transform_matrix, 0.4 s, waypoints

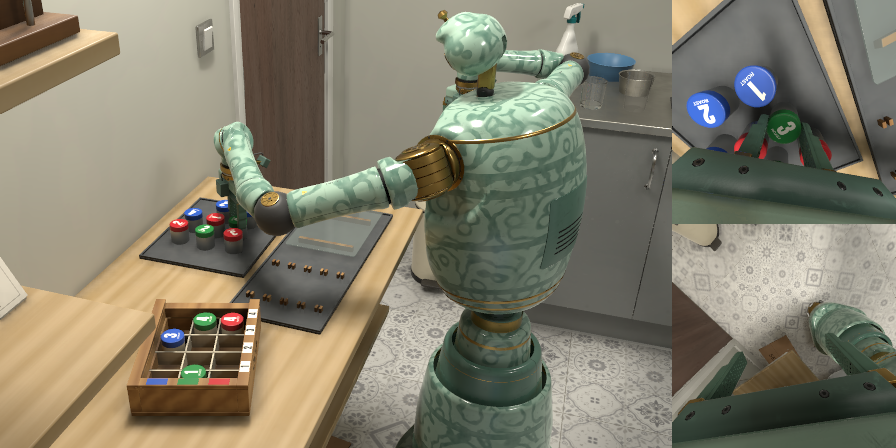R 341 -353 990, 0 0 -100, -100 8 0, 110. L 561 322 905, 1 1 -100, -93 37 0, 43. Base. Camera -695 1463 1820, 56 -68 -48, -77 -64 1
right matrix: -0.078 -0.997 0.003 0.341 -0.997 0.078 0.000 -0.353 0.000 -0.003 -1.000 0.990; gripper: 0.110
left matrix: -0.369 -0.929 0.007 0.561 -0.929 0.369 0.006 0.322 -0.008 -0.004 -1.000 0.905; gripper: 0.043
base: 0.000 0.000 0.000

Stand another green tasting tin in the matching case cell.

right matrix: -0.078 -0.997 0.002 0.341 -0.997 0.078 0.000 -0.353 0.000 -0.002 -1.000 0.990
left matrix: -0.369 -0.929 0.007 0.561 -0.929 0.369 0.006 0.322 -0.008 -0.004 -1.000 0.939; gripper: 0.033
